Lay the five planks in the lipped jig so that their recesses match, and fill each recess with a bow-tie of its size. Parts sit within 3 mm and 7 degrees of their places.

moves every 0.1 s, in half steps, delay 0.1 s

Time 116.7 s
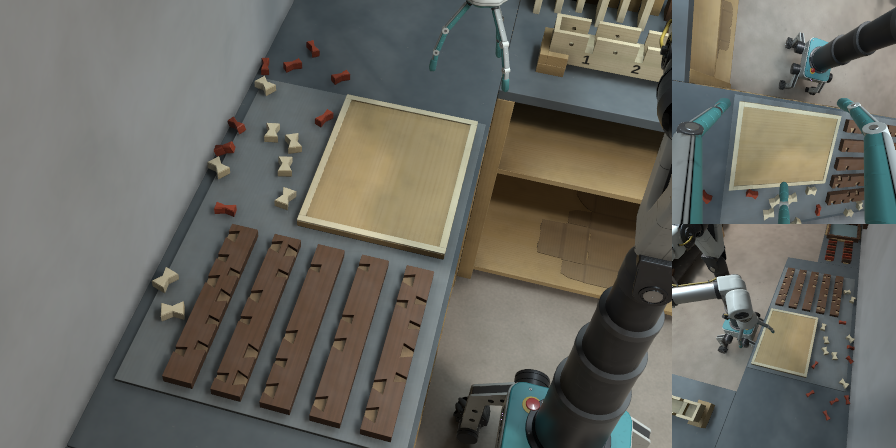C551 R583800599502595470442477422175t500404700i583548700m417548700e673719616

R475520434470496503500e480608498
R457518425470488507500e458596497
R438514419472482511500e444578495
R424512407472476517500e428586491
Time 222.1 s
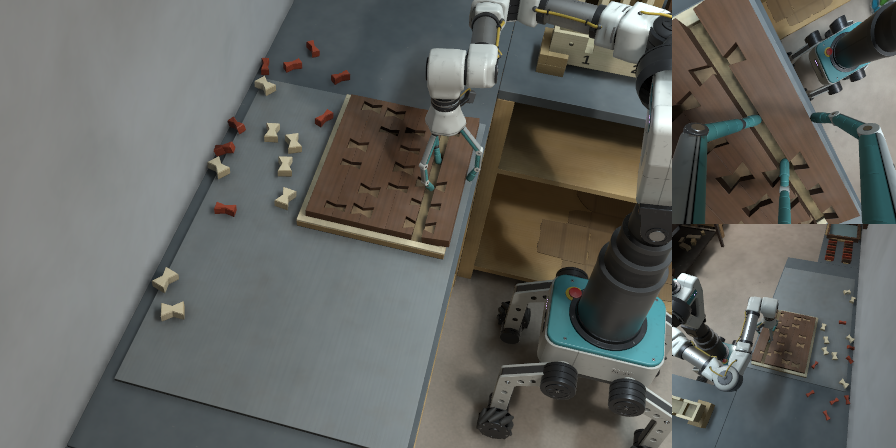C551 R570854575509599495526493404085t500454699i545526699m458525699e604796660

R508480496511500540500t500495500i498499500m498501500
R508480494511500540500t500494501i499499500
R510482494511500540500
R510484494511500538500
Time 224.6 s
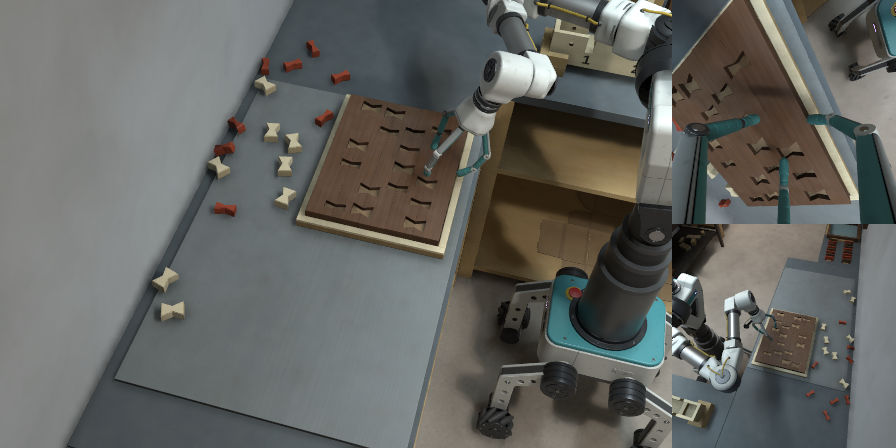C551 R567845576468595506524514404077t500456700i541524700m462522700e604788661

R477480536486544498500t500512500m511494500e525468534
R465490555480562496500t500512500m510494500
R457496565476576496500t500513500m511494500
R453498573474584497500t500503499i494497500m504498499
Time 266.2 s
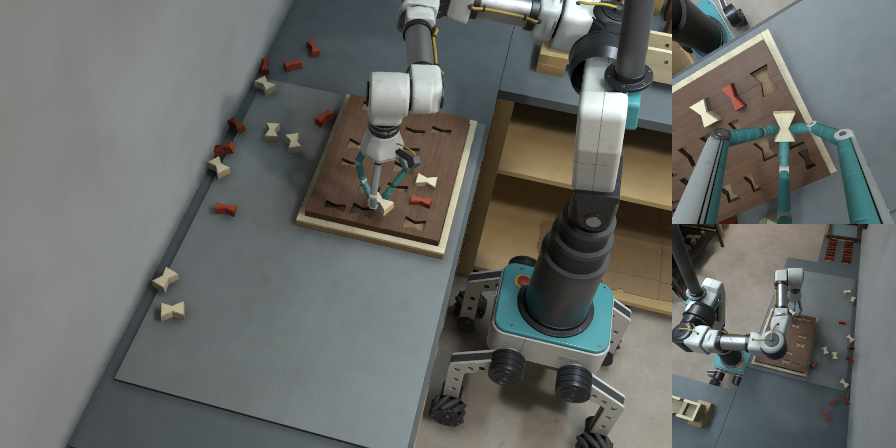C551 R532841544500600500407500464017t500485699i514508699m488507699e557775633

R585506466500436498500e498504486
R562514475500454498500e496514488
R534522485500474498500
R518526492
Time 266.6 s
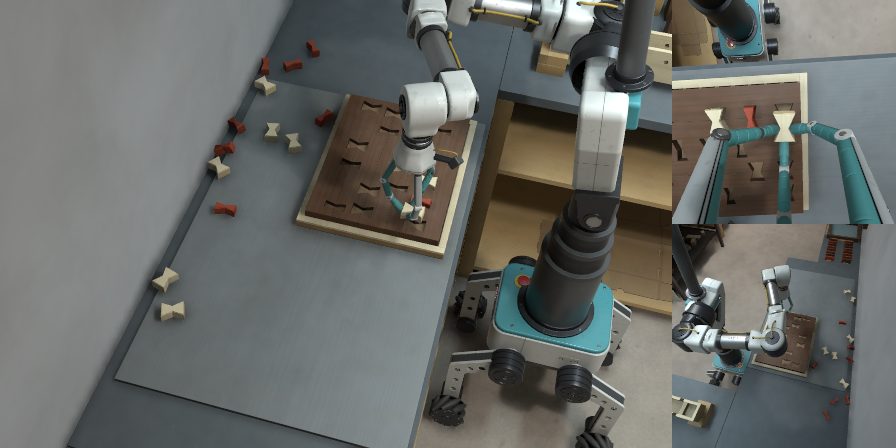C551 R547843538500600500427500431017t500485699i514508699m488507699e556776630

R506520498
R504514498
hold
R500502498
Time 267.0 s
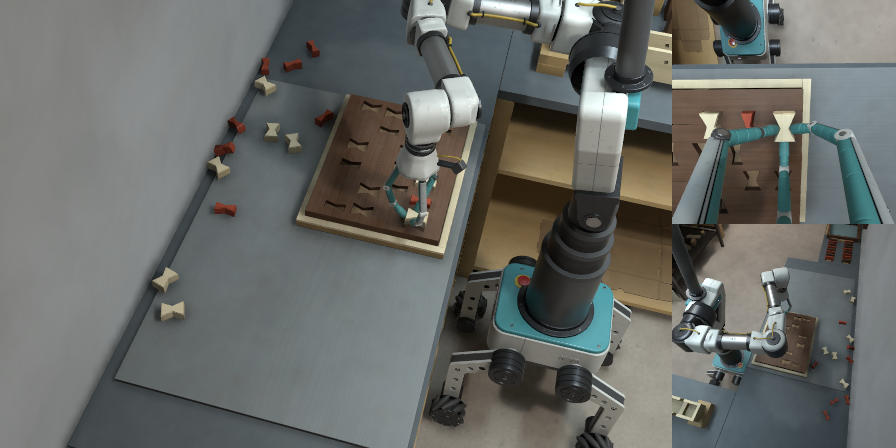C551 R548846538501600500428500431017t500485699i514508699m488507699e556778630

hold
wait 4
R500498498502500502500
R500500498
R500506498502500504500i491495497m509494497
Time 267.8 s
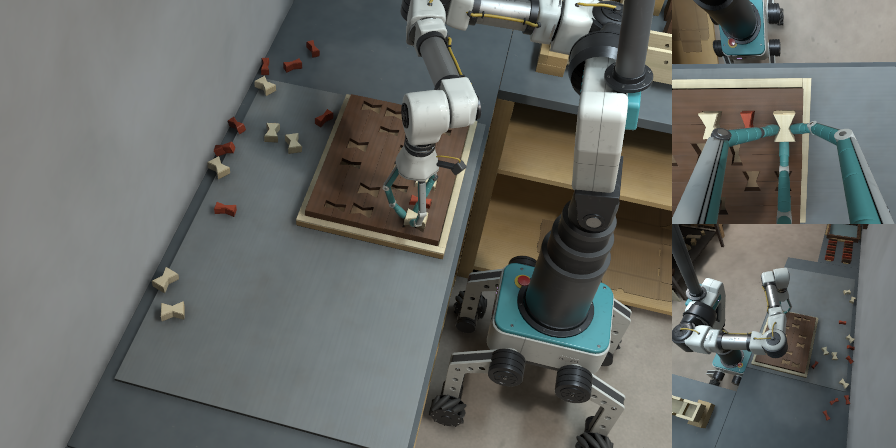C551 R548847538500600500428500431017t500485699i514508699m488507699e556778629

R500512498
R500512498
R500510498
hold
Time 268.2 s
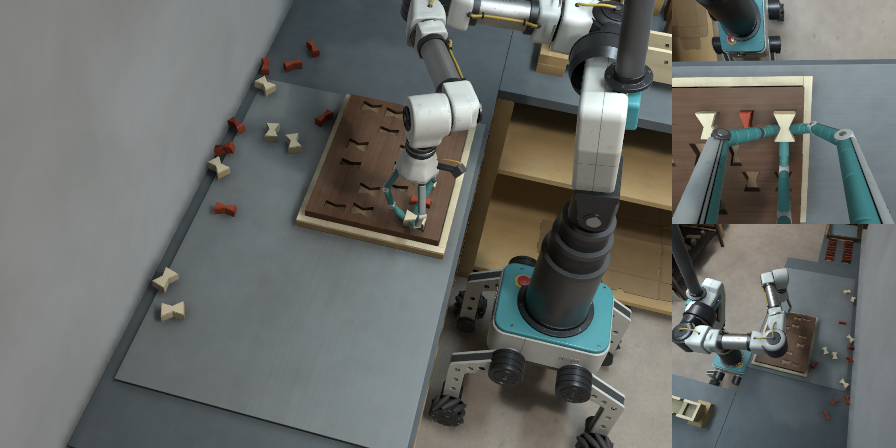C551 R547848539499600501428500431017t500485699i514508699m488507699e556778629

hold
R502502498t500508498i490494497m511493496
Rt500509497i488493496m512492495
Rt500510497i487492495m513492494
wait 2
Rt500505499i493496498m507496498
Rt500499500i500500501m500500501
Ri501500500m499500500
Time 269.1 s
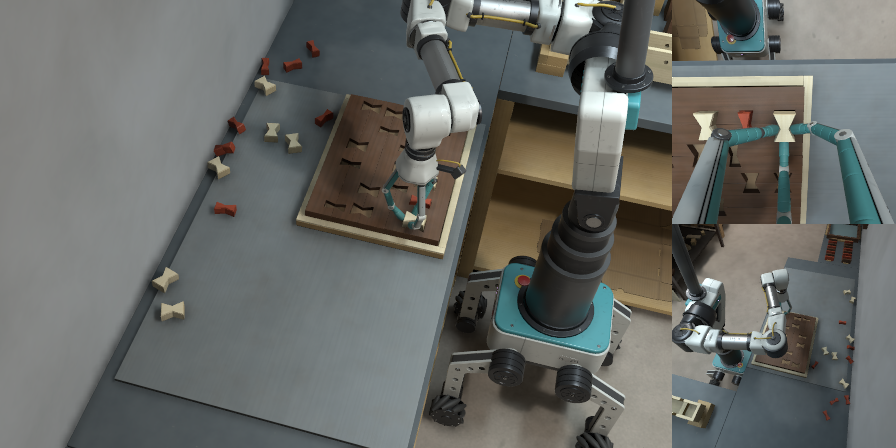C551 R547849538499600501428500431017t500485699i514509699m488507699e556779629

Rt500498500i501501500m499501500
Ri502501499m499501499
Rt500499500
R502496498i501500500
R502492498i499499500m499501500
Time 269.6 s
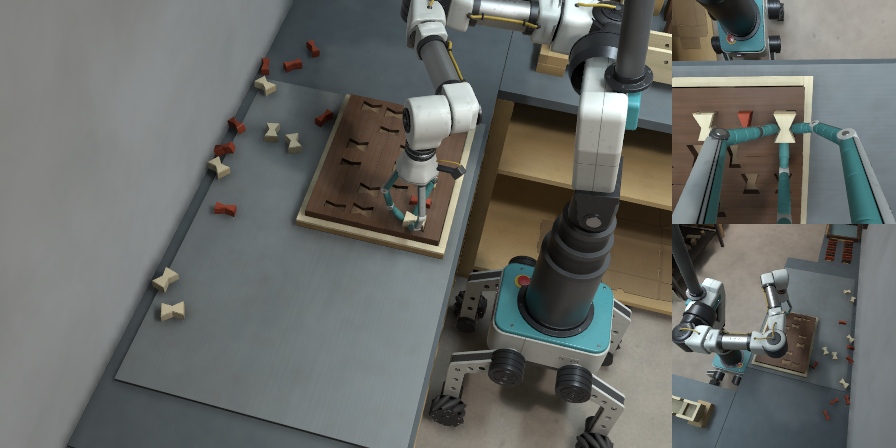C551 R547849538499600501428500431023t500483699i517510699m486508699e556779629

R502482498500498500500t500499500m498501500
R502472498500494500500t500498500i500500501
R508470500500470500500
R518478502500434498500
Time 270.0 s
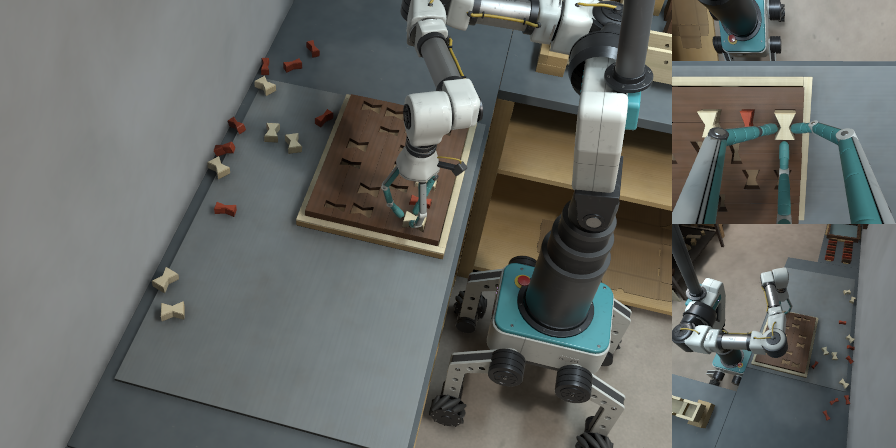C551 R547845538499600500431500427025t500481699i516510700m484509699e556777629

R522490504500414498500
R520500502500424498500
R514510500502450500500
R508522500502476500500
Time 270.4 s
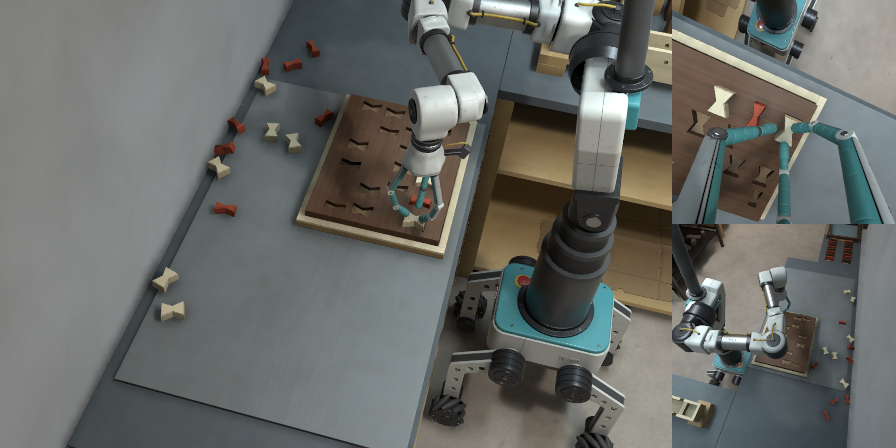C551 R551845539500600500466500406025t500481699i517510700m484510699e556779630

R504532500
R502544500m499501501
R502548500i501500501
R502546500m497502503
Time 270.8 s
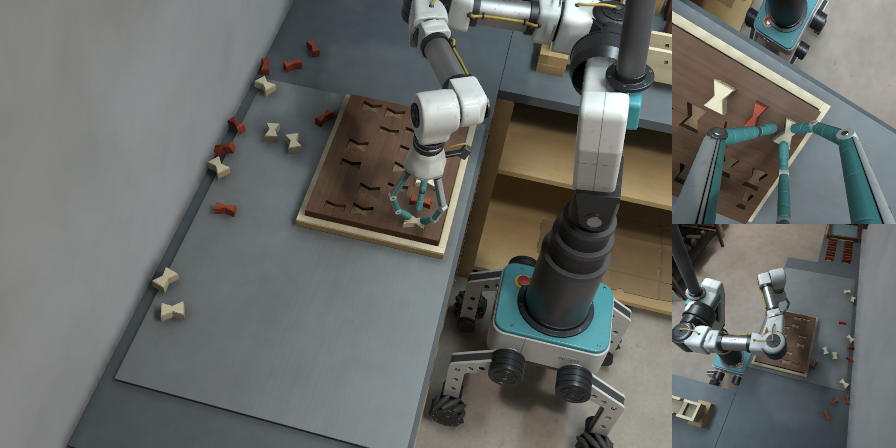C551 R551847539499600499473499404023t500481699i515508697m484507697e556781631

R502544502i503502504
R502542504504500498500m498505505
R502542504i504504505m498506505
Ri504504506m497507506
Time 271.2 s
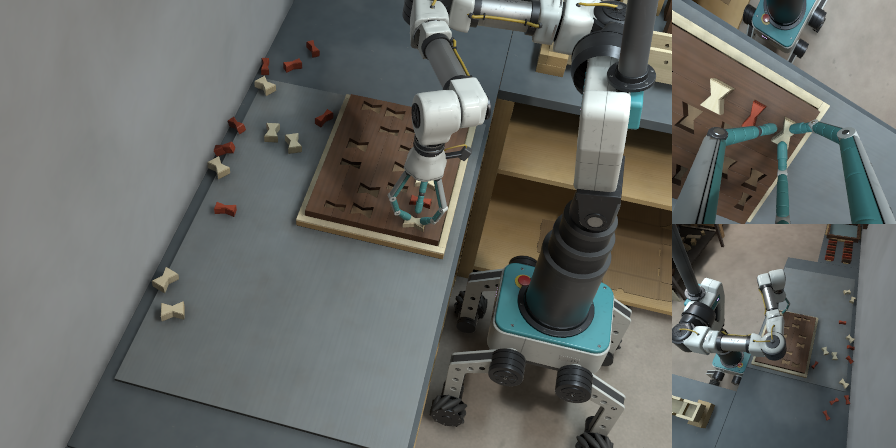C551 R551848539498600498474498404022t500481699i515507696m484506696e556782631

Ri504505506
Ri504505507m497508507
Ri505506507m496509506
Ri505506507m496510506
R502542502t500498501i507508507m493512506
